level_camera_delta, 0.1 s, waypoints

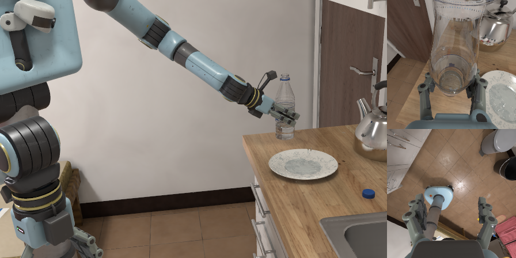R -233 455 540, 0 100 0, -66 0 -75, 104. L 273 546 1406, 79 56 25, 31 -2 -95, 57. Camera 644, -3 37 93, 100 8 0

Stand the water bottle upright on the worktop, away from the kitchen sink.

R500500500 L500515510503499500496
